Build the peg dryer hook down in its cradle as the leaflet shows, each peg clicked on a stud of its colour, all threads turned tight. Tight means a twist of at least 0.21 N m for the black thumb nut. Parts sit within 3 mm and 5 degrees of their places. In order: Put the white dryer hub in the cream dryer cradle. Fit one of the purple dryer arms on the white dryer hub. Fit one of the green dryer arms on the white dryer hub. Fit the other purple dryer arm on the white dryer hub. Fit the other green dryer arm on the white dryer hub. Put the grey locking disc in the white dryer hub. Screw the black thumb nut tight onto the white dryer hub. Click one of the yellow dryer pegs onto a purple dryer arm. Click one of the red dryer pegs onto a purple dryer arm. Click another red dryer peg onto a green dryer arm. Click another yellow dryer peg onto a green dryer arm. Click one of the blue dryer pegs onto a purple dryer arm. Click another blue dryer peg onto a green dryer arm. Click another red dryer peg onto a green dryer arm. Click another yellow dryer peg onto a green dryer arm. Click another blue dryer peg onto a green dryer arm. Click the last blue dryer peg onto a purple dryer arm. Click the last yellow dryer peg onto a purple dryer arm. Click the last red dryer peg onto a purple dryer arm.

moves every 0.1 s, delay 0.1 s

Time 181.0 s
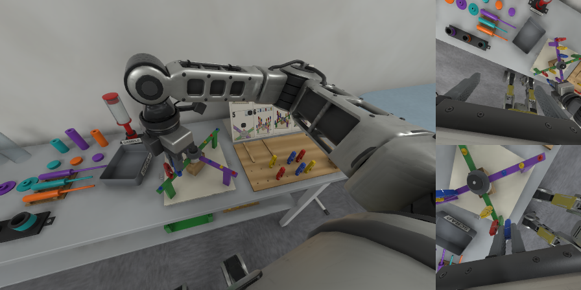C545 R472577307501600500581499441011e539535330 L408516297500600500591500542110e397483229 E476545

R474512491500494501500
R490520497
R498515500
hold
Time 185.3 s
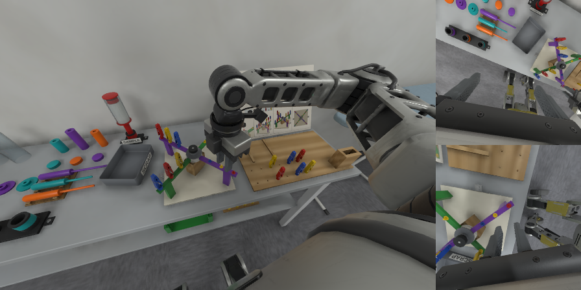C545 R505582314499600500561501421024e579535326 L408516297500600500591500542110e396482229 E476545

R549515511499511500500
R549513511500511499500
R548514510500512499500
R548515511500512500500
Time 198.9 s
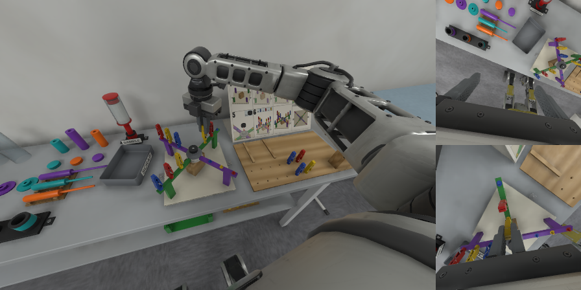C545 R488583351500600500586500450011e557536331 L408516297500600500591500542110e397483229 E476545

R501505500
R500505500
R500507500
R500510500
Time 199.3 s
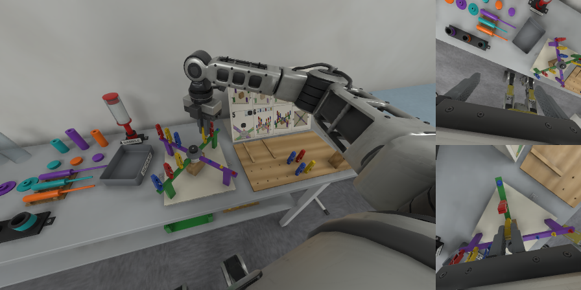C545 R488585351500600500586500450011e557537331 L408516297500600500591500542110e397483229 E476545

R500514500
R500517500
R500516500
R500512500
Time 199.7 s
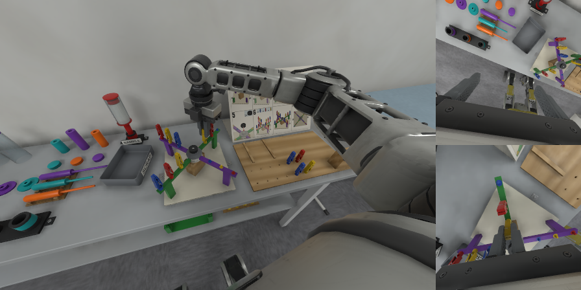C545 R488587352500600501586501450011e557538332 L408516297500600500591500542110e396483230 E476545

R500506500
R500500500e499496501
R500498500
hold
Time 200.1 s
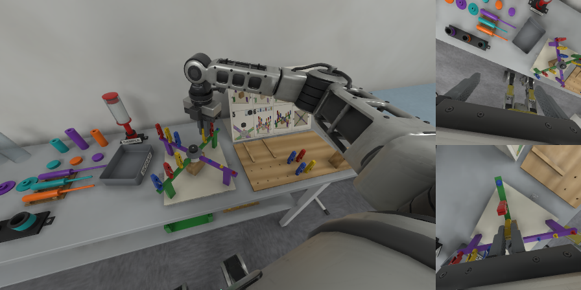C545 R488586351500600500586500450011e557537331 L408516297500600500591500542110e397483229 E476545

hold
hold
R500500500
R500501500500500500513
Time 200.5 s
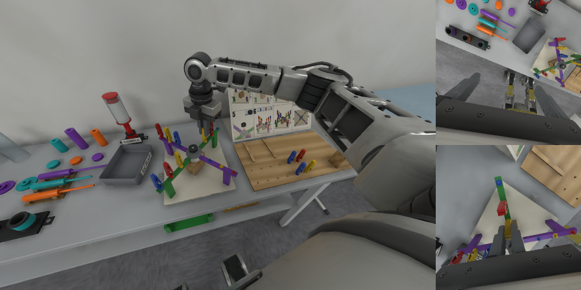C545 R488585351500600500586500450011e557536331 L408515297500600500591500542110e397483229 E476545

hold
hold
hold
R500498500
R500487500
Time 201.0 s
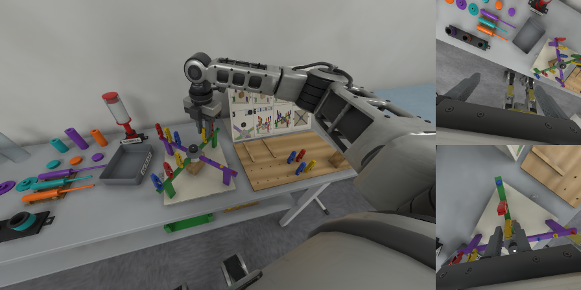C545 R488586351500600500586500450024e557536331 L408515297500600500591500542110e397483230 E476545

R500474500
R503465500
R508464498500502500500
R525482494500507500500
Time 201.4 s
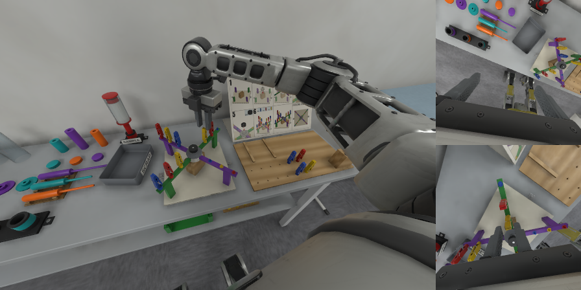C545 R489576351500600500586500450024e557532331 L408515297500600500591500542110e397483230 E476545

R541503489499511500500
R549514488499513500500e549504488
R550516487500513500500e551504483
R549516486500513500500
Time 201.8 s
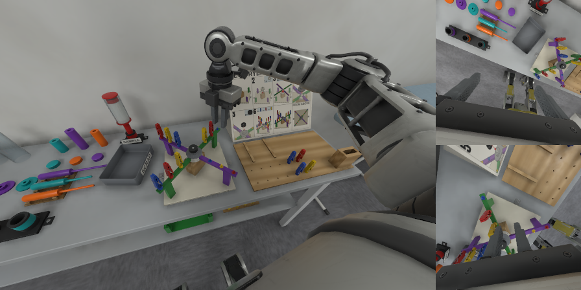C545 R501573348500600500580500440024e573532328 L408515297500600500591500542110e397483229 E476545

R549516487499513500500
R549516488499513499500
R549516488500513499500
R549516487500513500500
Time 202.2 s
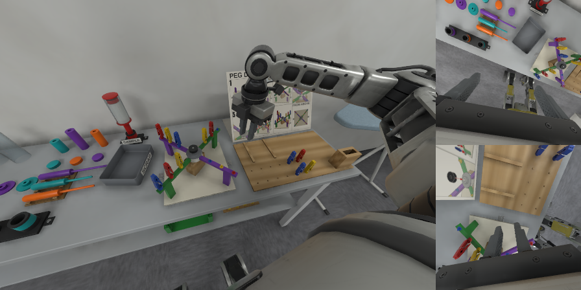C545 R524580343500600500566500425024e594534318 L408516297500600500591500542110e397483229 E476545

R549516487500513500500
R549516488499512500500
R549516488499512500500
R549516487500513500500
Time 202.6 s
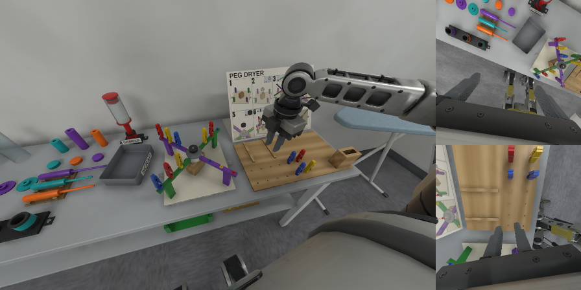C545 R548588337500600500547500412024e611533301 L408516297500600500591500542110e397483229 E476545

R549516487500513499500
R545515489500512499500
R537512491500510500500
R522507494
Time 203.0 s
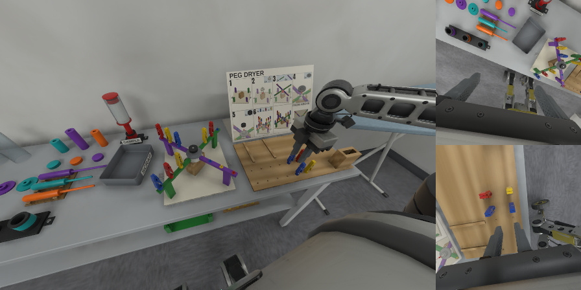C545 R570595332500600500529500404024e621528283 L408516297500600500591500542110e397483229 E476545

hold
hold
hold
R500507501
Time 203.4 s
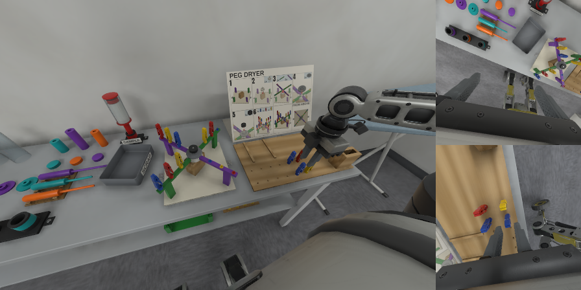C545 R575597330500600500525500403024e623526278 L408516297500600500591500542110e397483229 E476545

R500515501
R500518501
R500517501
R500515500
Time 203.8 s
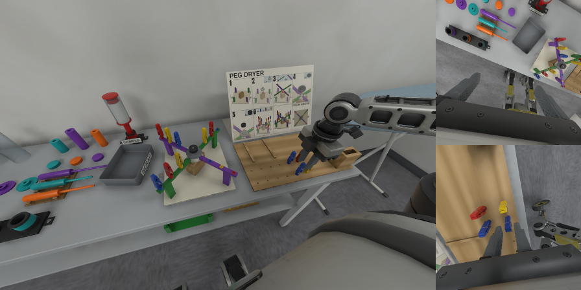C545 R575602331500600500525500403024e622527280 L408516297500600500591500542110e397483229 E476545

R500511500
hold
hold
hold
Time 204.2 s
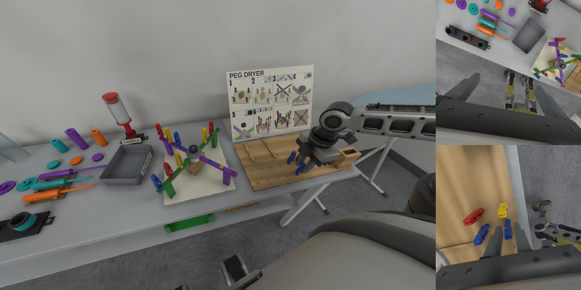C545 R575607331500600500525500403024e622527281 L408516297500600500591500542110e397483229 E476545

R500500500500499500476
hold
hold
hold
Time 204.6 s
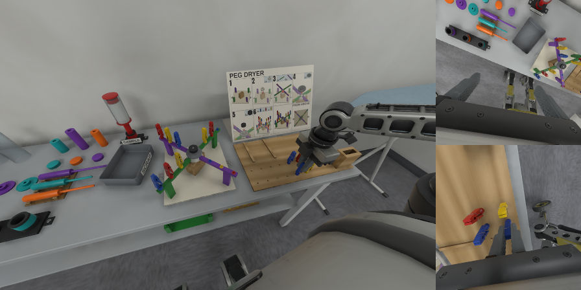C545 R575607331500600500526500403011e622527281 L408516297500600500591500542110e397483229 E476545

R500494500
R500482500
R492474504500498500500
R480473511500495500500
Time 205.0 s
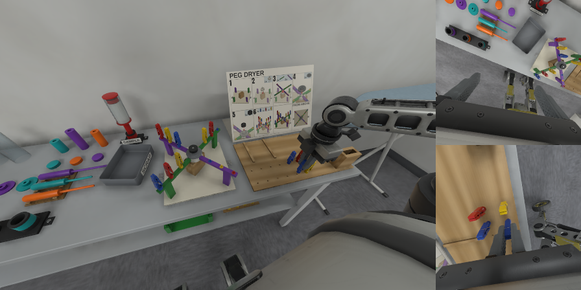C545 R575602331500600500526500404011e622527280 L408516297500600500591500542110e397483229 E476545

R468477517500491499500
R461483521500489500500
R457486523500488500500
R456487524500487500500e474510544
